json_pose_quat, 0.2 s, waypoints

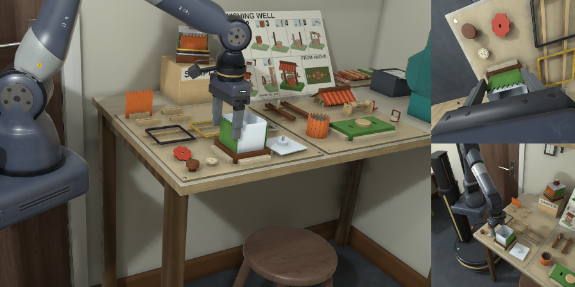R 381 -321 75, 1 0 -100, 40 92 1, 78. Base. Camera -542 -953 507, 75 53 -39, 60 -79 7
{"arm": {"position": [0.381, -0.321, 0.075], "rotation": [0.005, 0.203, 0.979, 0.003], "gripper": 0.078}, "base": [0.000, 0.000, 0.000]}

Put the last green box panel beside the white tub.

{"arm": {"position": [0.381, -0.321, 0.074], "rotation": [0.000, 0.203, 0.979, 0.003], "gripper": 0.093}}
